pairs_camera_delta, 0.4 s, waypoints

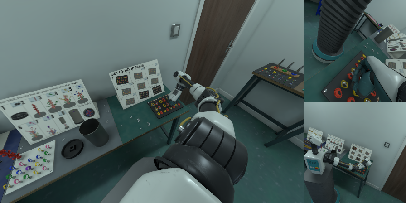R 174 28 833, 0 67 74, -72 52 -47, 0, tips 18 38 106, 19 52 108, 7 44 68, -10 41 60, -22 40 55. Base. Head -48 47. Camera 664, 0 -68 -74

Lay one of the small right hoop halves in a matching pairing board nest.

position x=-1 y=+9 z=+9 rotation rx=-0.5 ry=+0.0 rz=+0.0 thumb thumb_x=+0 thumb_y=+3 thumb_z=-2 index index_x=+0 index_y=-3 index_z=-2 middle middle_x=+0 middle_y=+0 middle_z=+0 little little_x=+0 little_y=+0 little_z=+0 | base forward=+0 left=+0 turn_left=+0.0
